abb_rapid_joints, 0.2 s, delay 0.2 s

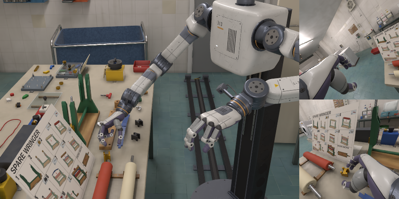R joints 30 28 -51 82 -160 30 -96, 637 -82 63, 22 67 -71, 95 -31 0, 44, tips 15 17 124, 24 76 125, 6 76 125, -10 40 66, -21 39 60. L joints 22 89 -31 116 25 -35 68, 573 440 334, 50 5 -86, -86 -8 -50, 52, tips 15 -13 124, 24 -80 125, 7 -81 125, -10 -40 66, -22 -39 59. Torso joints 781. Base. Camera 1053 1082 882, -41 -79 -45, -88 47 -2
T_ROB_R: MoveAbsJ [29.9,28.5,-50.7,81.9,-159.9,30.3,-96.0], vmax, fine, tool0;
T_ROB_R: g_MoveTo 43.7;
T_ROB_R: Set_thumb [15.4,17.3,124.3];
T_ROB_R: Set_index [23.7,76.1,125.1];
T_ROB_R: Set_middle [6.0,75.9,125.1];
T_ROB_R: Set_ring [-9.6,40.0,66.5];
T_ROB_R: Set_little [-21.4,39.0,60.0];
T_ROB_L: MoveAbsJ [22.4,88.6,-30.9,116.2,25.3,-34.8,68.2], vmax, fine, tool0;
T_ROB_L: g_MoveTo 52.4;
T_ROB_L: Set_thumb [14.9,-13.2,124.2];
T_ROB_L: Set_index [23.6,-80.4,125.3];
T_ROB_L: Set_middle [6.7,-80.8,125.2];
T_ROB_L: Set_ring [-9.9,-40.1,65.9];
T_ROB_L: Set_little [-21.6,-39.3,59.2];
Set_torso [780.9];
Set_base [0.0,0.0,0.0];

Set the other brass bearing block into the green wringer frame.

T_ROB_R: MoveAbsJ [32.7,24.7,-52.3,74.5,-158.9,27.4,-97.4], vmax, fine, tool0;
T_ROB_R: g_MoveTo 43.8;
T_ROB_R: Set_thumb [15.5,17.0,124.3];
T_ROB_R: Set_index [23.6,76.2,125.1];
T_ROB_R: Set_middle [6.0,76.0,125.2];
T_ROB_R: Set_little [-21.1,38.2,59.8];
T_ROB_L: MoveAbsJ [22.4,88.5,-30.9,116.2,25.3,-34.8,68.2], vmax, fine, tool0;
T_ROB_L: g_MoveTo 52.7;
T_ROB_L: Set_thumb [15.0,-12.6,124.1];
T_ROB_L: Set_index [23.6,-80.5,125.3];
T_ROB_L: Set_middle [6.7,-80.9,125.2];
T_ROB_L: Set_ring [-9.9,-40.1,66.0];
T_ROB_L: Set_little [-21.4,-39.3,59.2];
